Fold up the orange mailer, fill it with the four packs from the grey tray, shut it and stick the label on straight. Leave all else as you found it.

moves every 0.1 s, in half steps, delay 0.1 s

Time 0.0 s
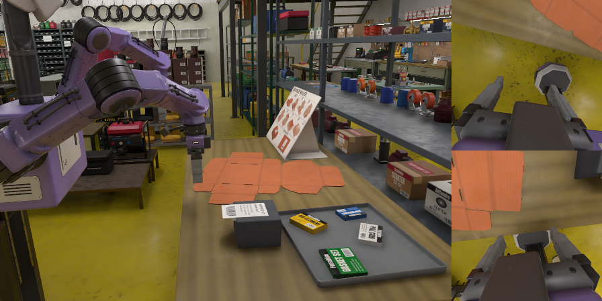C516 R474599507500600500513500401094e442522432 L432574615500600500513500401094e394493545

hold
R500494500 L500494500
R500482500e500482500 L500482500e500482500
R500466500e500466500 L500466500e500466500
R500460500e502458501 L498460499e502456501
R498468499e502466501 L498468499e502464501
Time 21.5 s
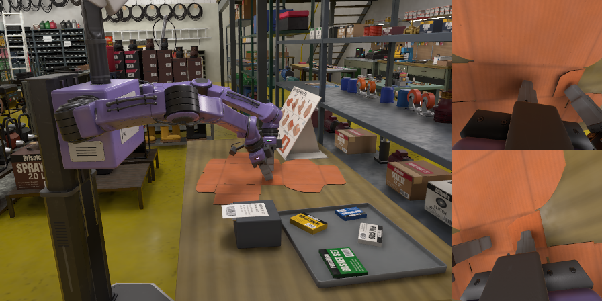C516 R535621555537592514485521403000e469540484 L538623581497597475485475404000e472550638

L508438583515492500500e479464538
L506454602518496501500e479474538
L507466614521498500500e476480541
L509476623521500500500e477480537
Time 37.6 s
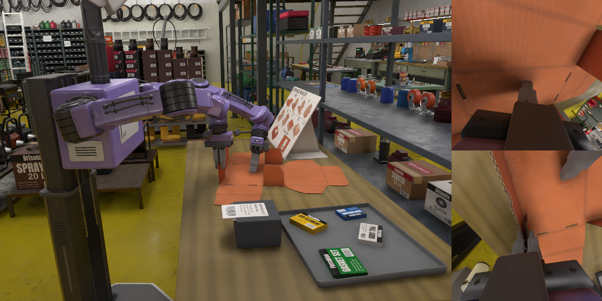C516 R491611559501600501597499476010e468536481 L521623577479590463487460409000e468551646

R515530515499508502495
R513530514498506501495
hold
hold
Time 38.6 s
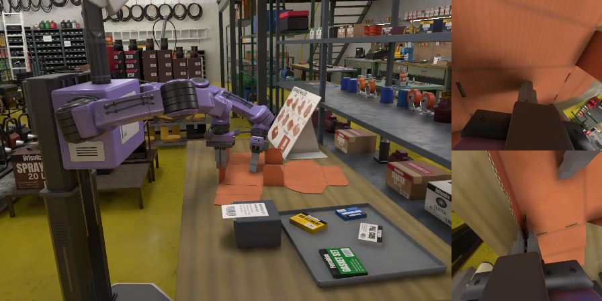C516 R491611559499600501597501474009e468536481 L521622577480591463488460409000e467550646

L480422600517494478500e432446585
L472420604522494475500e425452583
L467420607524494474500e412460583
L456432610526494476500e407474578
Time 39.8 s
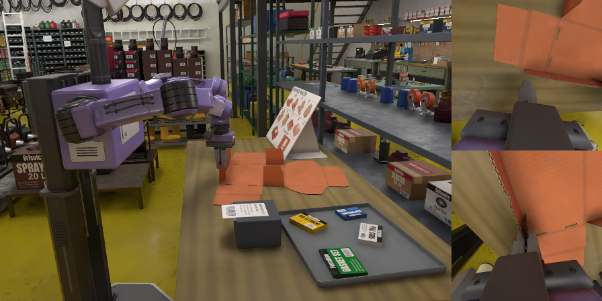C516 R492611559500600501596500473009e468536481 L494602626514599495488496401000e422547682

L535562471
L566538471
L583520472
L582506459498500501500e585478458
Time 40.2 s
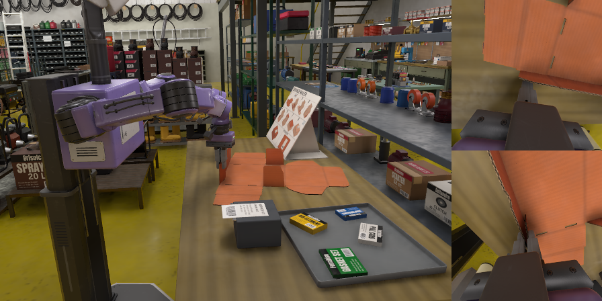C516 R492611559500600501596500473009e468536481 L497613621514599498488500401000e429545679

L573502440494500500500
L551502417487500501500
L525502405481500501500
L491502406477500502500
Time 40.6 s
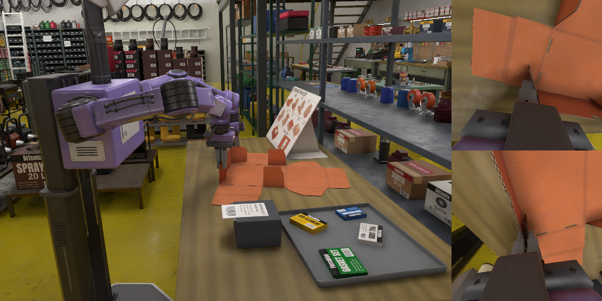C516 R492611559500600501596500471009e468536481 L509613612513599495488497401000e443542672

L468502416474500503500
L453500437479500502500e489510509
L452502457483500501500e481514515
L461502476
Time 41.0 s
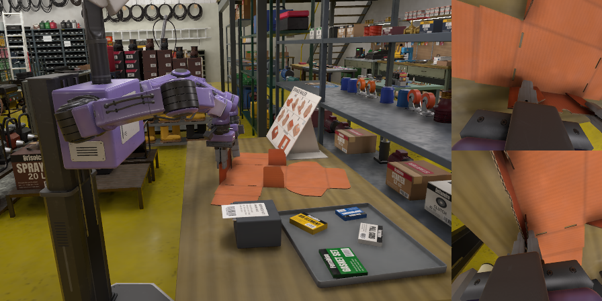C516 R492611559500600501596500472009e468536481 L505613598512598482488484402000e446541670

L469502485
hold
L487504494
hold
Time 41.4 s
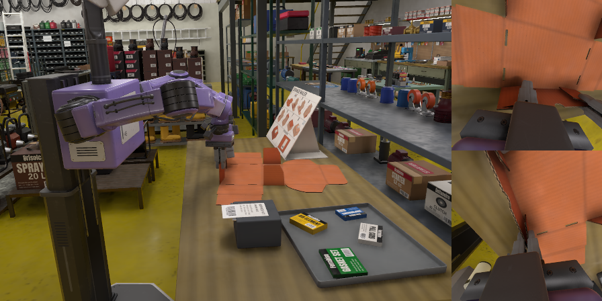C516 R491611559500600501597500476009e468536481 L500613595513597478488480403000e444542672

hold
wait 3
L515482515508496502500
L535460531515496500500
L553438542519508499500
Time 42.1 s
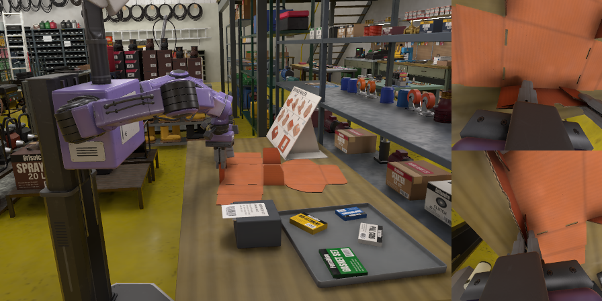C516 R491611559500600501597500475009e468536481 L501612595512597480489482402000e444542671

L556436539519522499500
L540454526515524500500
hold
hold
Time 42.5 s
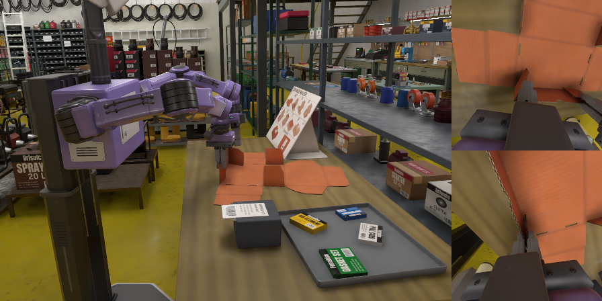C516 R492611559500600501596500473009e468536481 L509602601511599489479491403000e446537669

hold
hold
hold
hold
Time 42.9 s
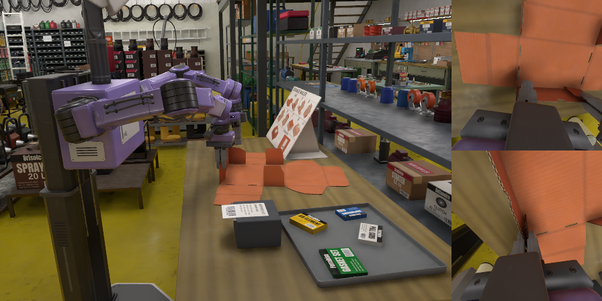C516 R492611559500600501596500473009e468536481 L509601602511599489478492403000e447537669

R502518499498502499513 L527496506506536502540e518506487
R502520499 L553490511513574504540e537506471
R503530503 L575486515517604505540e555504453
R505544505498500501500 L585488514517614505540e560502444
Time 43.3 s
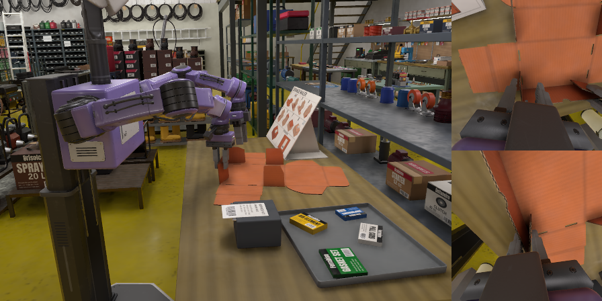C516 R492611559500600501596500473022e468536481 L514600603508599491454496411054e449537667

R504558507498498501500 L591494509515614504536e561512438
R504548509498496499500 L595496504512612501500
R500540506e506532510 L596498498510612501500
R498538506501496498500e504528507 L595504494506608500500
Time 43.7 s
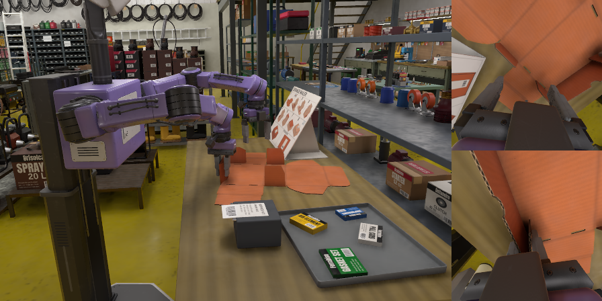C516 R492619560500600500597500474022e469540483 L530599604501600497409500459094e460539657

R501534504e503522505 L578528495506586500500
R501530502500498500500e501518502 L555558497504558499500
R499526502 L529582500502530499500
R499528502 L512594501
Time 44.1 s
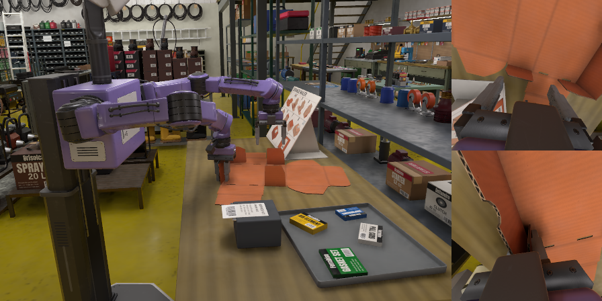C516 R492624561501600500597499475022e470544484 L542604603499600500400499506094e468544644

L506590502
R500528500 L506574502
L501562504
hold
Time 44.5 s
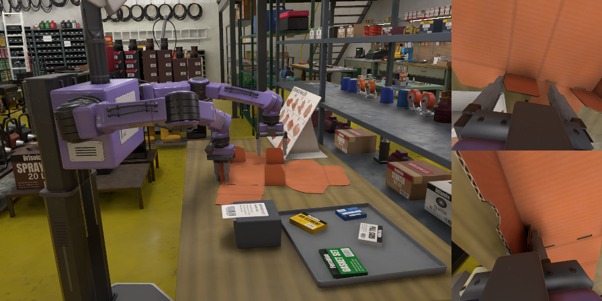C516 R492624561502600500597498476022e470544485 L543616603503600500400503509094e469549643

hold
R500528500
hold
hold
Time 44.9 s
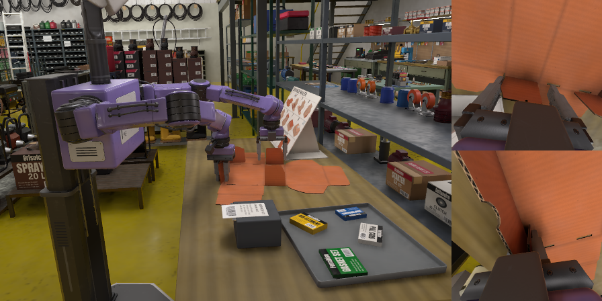C516 R492624561502600500597498476022e470544484 L543619603501600500400501509094e470551642

hold
R500528500501500504490 L494500498501504504492
R500528500501500504490 L489494495501508504500e498500508
R498530501500502506492 L485482496501508504500e494496513
R498528501501502504492 L481472501
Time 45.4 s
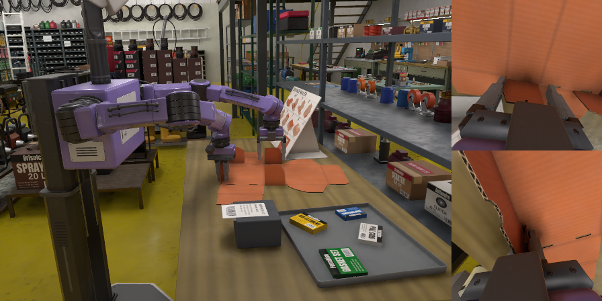C516 R493624561502600500597498476015e470544484 L542619603501600500401500511086e470551643

R498528501501502504492 L474466503500502506500
L467462505500500508500
L459460505500500508500
L451460505500500508500
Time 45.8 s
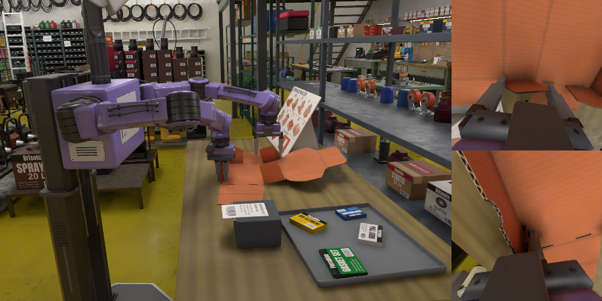C516 R492624561502600500597498478015e470544484 L538613603499600501401499513087e468548646

L441466508500500508500
L435476509
L435492511e471494542
L437504511500500506500e470500541
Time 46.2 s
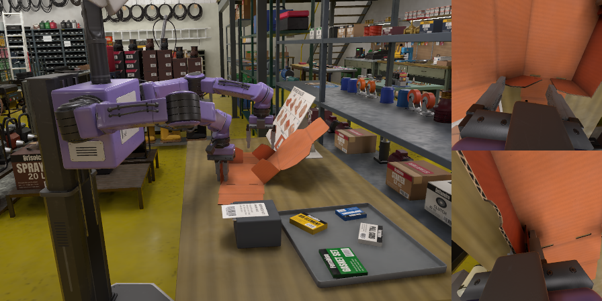C516 R492624561502600500598498478014e470544484 L530606604497600500401497513086e464544652

L441512510e471504537
L447516510
L458520509500498506500
L469522508501498504500
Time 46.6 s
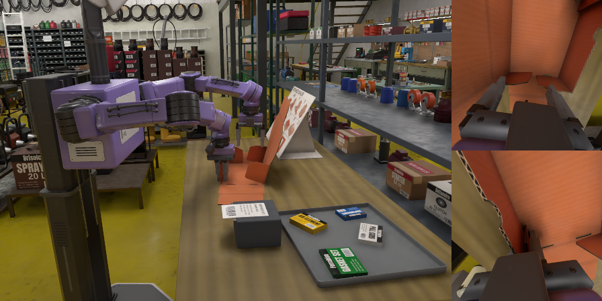C516 R492624561502600500597498478014e470544484 L520604605497600500401497514086e458544659

R500516500 L481528507500498500500
R500506500 L490532506499498496500
R500504500
L496528505
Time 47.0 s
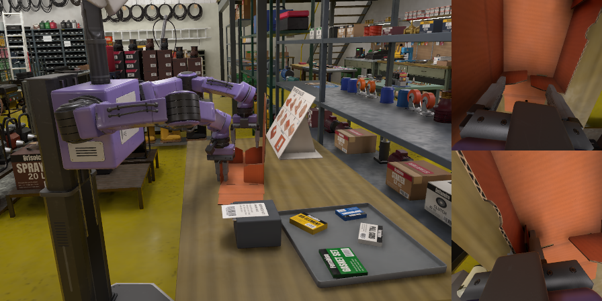C516 R492624561502600500597498478014e470544484 L516606605501600500401501513085e455544663

hold
R502502501
hold
hold
R502502501499506504540 L499526502
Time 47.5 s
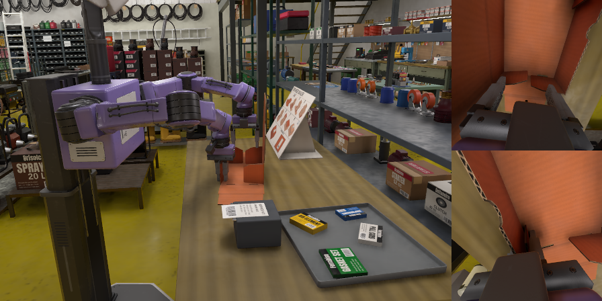C516 R492624561502600500597498478014e470544484 L516606605501600500401501513085e455544663

R502498501499506504540 L502526501
R506470500499504502537
R506436500501500502500e495468488 L502524501499500504500
R508406500e492454485
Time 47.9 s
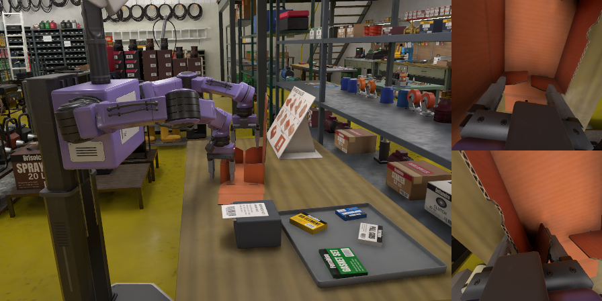C516 R492621561501600500597499476066e470543484 L516606605502600500401502513085e455544663

R509398496499502502500e489448487
R513400483500510500500e487446480
R519414462500522500500
R530440432499542502500
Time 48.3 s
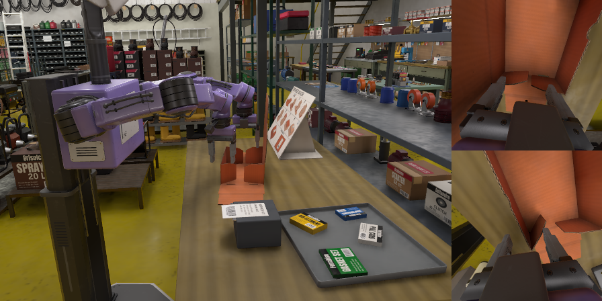C516 R493604559501600500596499473066e468534482 L516606605502600500401502513085e455544663

R539468405499558502500
R546486388499570502500e472476421
R546494382499574502500e469482418
R538502380499576502500e467488420
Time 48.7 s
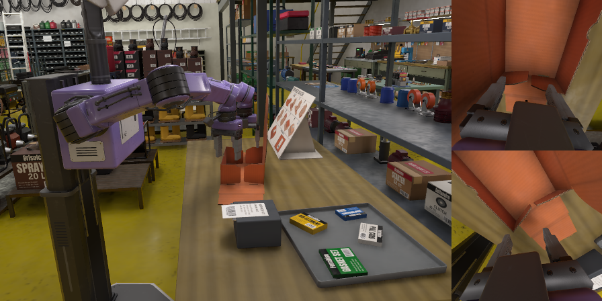C516 R499597543501600501582500442066e464527471 L516606605503600500401503513085e455544663

R529512377499578502500e462488421
R521520375499580502500e458492421
R517526376499582502500e455494425
R514530377499580502500e456500429
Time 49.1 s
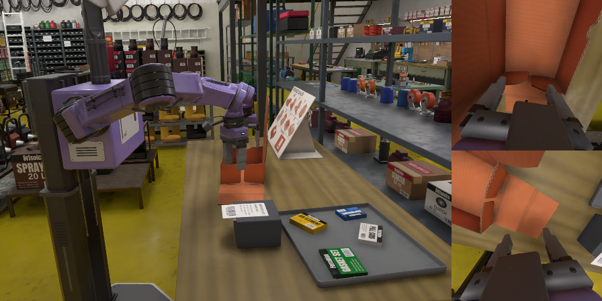C516 R503599522500600501547501412066e458525457 L516606605503600500401503513085e455544663

R511538380498576501500e456508434
R509556388498564501500
R508576400498552499500
R506590427500536500500
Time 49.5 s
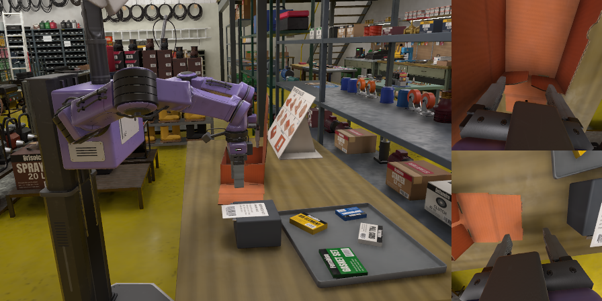C516 R505606502500600500505500400066e450526445 L516606605503600500401503513085e455544663

R505594454500522500500e499540481
R505582481e508536494
R505566495e513528504
R504544507e516518511
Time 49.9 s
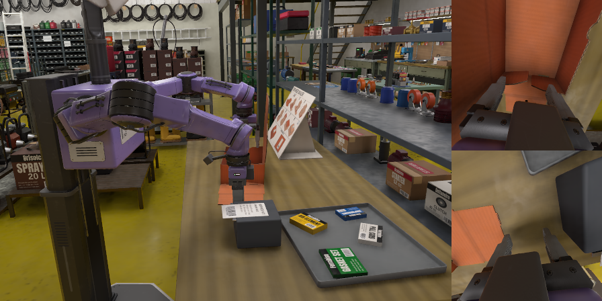C516 R505620494500600501492501400066e449532440 L516606605503600500401503513085e455544663

R504528516e512510510
R506516523e515506515
R506508524e514502516
R506508523e509500511
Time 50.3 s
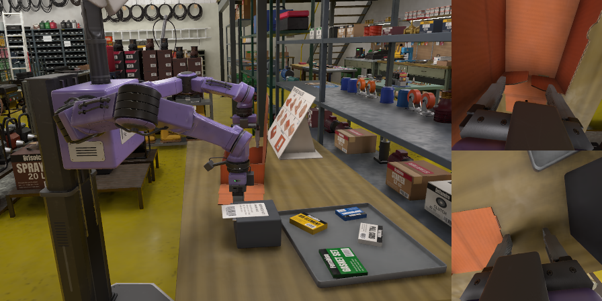C516 R505625496501600500492500400065e451535442 L516606605503600500401503513085e455544663

Re508504509
hold
hold
hold
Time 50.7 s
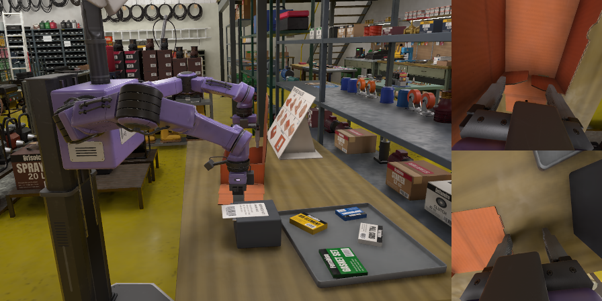C516 R505625497501600500492500400065e452535443 L516606605503600500401502513085e455544663

R506502510504502499500
R507496512507502496500
R506492514511502484500
R508488517515502471500
R507484519520502460500
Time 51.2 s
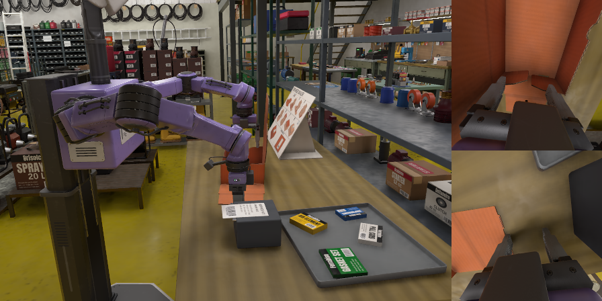C516 R506624497503600502491502400065e451534442 L516606605503600500401502513085e455544663

R507484521523504457500 L498526501
R504482522529506458500e438520441
R504480528535506464500e441532446
R506476539543502479500
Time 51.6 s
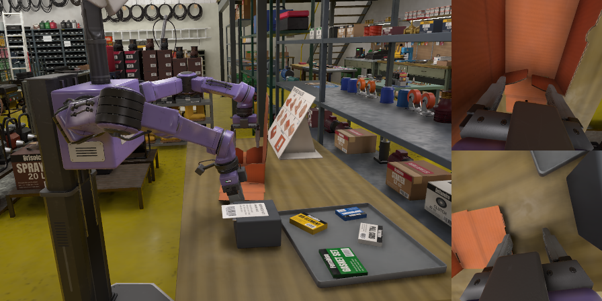C516 R506622499526596513491515402065e443535434 L516606605502600500401502513085e455544663

R507476550551498496500
R508480567554490515500
R510486582554484528500
R513492593546478536500
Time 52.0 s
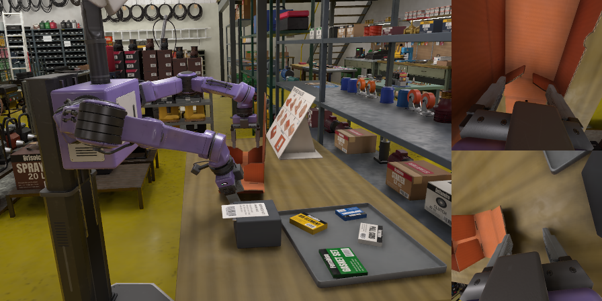C516 R506617505531587537493541409065e436540427 L516606605502600501401502513086e455544663

R514492596540476534500e559538540
R514480596541480524500e550548535
R512470597547488511500 L498524499
R511466593547494503500
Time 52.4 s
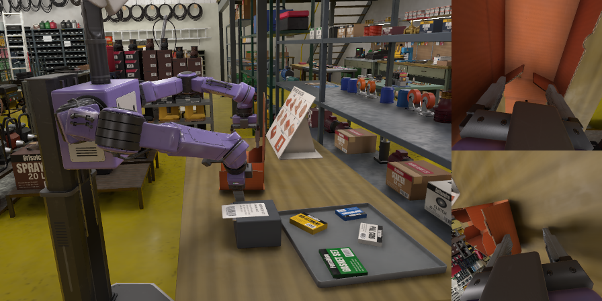C516 R507615520509578561494562422066e444546433 L516606605502600501401502513085e455544663

R510468588542498497500
R512474582525500499500
R511480580506500500500 L498524501
R510482574482500503500
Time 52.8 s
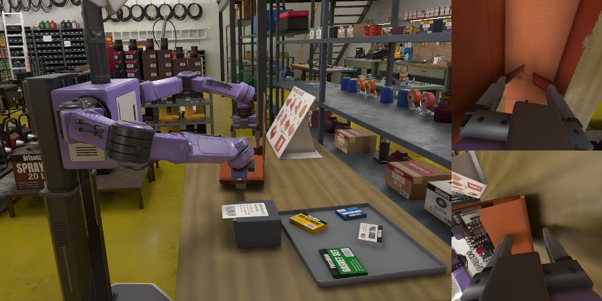C516 R509610535506561579495579439066e448553436 L516606605502600501401502513086e455544663

R508484569462500504500
R508486560445500505500e559394598
R508490552432500506500e556388624
R510498546424500505500
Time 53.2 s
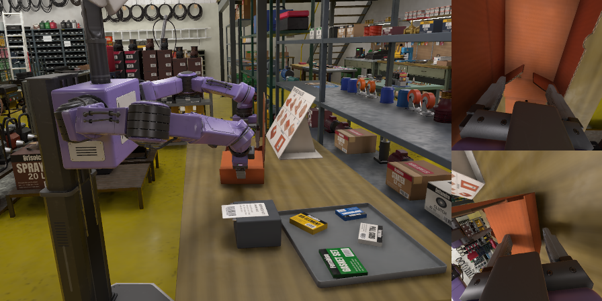C516 R509606547505573568494568427066e457541447 L516606605502600500401502513085e455544663

R511504541422500505500
R512518532422502503500
R513530518426502498500
R518544497433504485500e503474636
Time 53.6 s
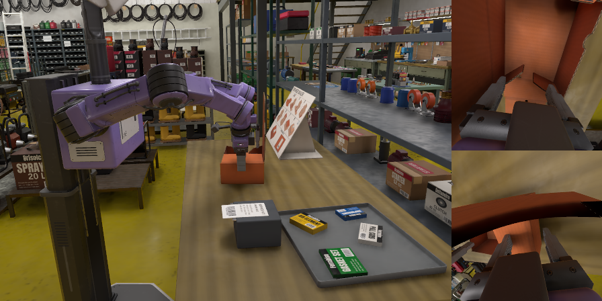C516 R510606554502595530493530405066e464525474 L516606605502600500401502513085e455544663

R521554479442504471500e493478604 L500524500
R517556461456502458500
R512550458472498453500
R505534466486498463500
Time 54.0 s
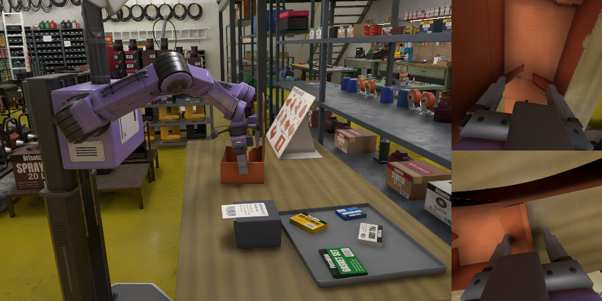C516 R512613552516599495492496400066e463520493 L516606605501600500401501513086e455544663

hold
hold
hold
hold
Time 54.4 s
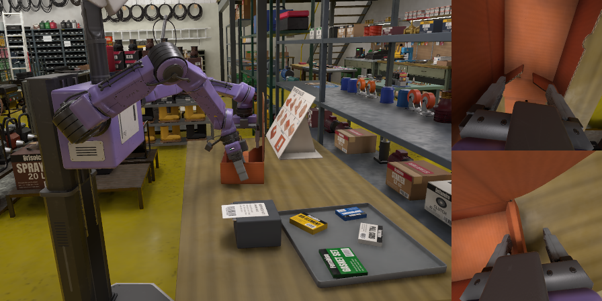C516 R513617549533594490491493401067e460515497 L516606605501600500401501513086e455544662

R504510495502498501460
R505514497505498495460
R505516497508500494460
R501514496508500494469
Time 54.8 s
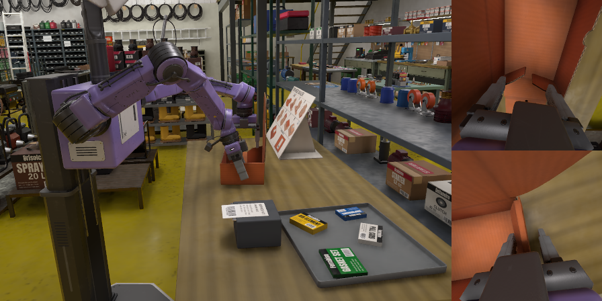C516 R513617549535594493492495400031e460514497 L516605605502600500401502514085e455544662

R501516496505500497500
L501526504501498504500
hold
hold
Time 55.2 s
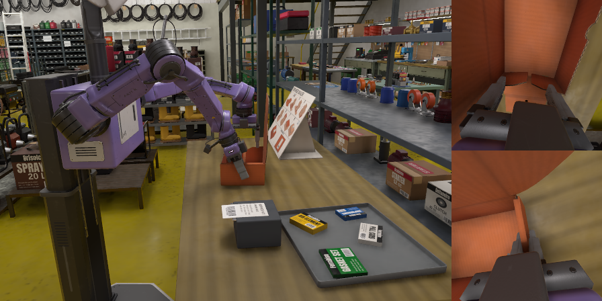C516 R513617548537593498492501400013e459513495 L516606605502600500401502514085e455544663

hold
R503518505500500500508
R503522505
R503526505
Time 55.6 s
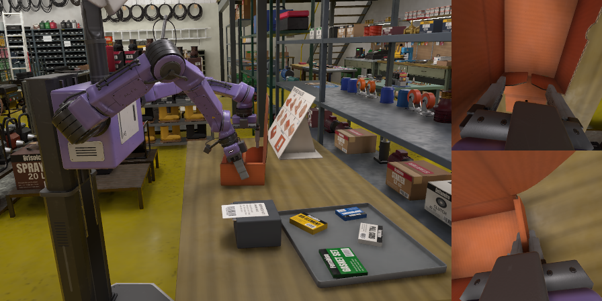C516 R513617548537593497492500400013e459513495 L516606605502600500401502514085e455544663

R503530505499500502508
R501538502
R503538503498502501500
R504536501496502501500
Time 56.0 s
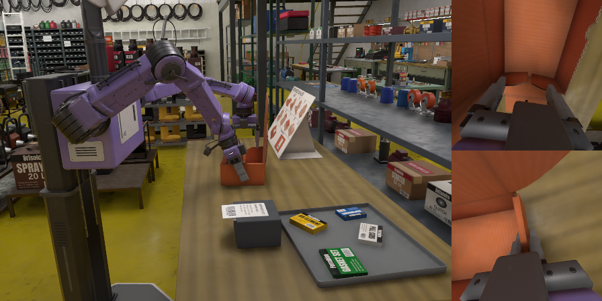C516 R513619548538593497493500400014e460514496 L516606605502600500401502514085e455544663

R504536501493502502500e508520515
R502532499493502502500
R502534499491502502500
hold
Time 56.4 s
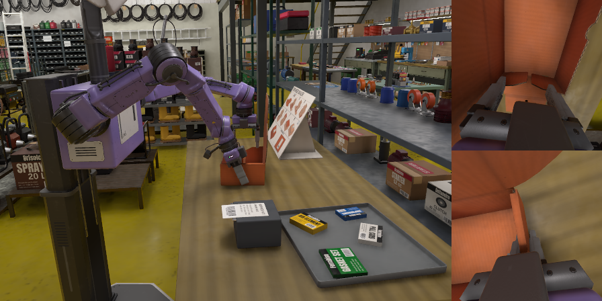C516 R513622548538593496492499400014e461515497 L516606605502600500401502514085e455544663

R504532499
hold
hold
hold
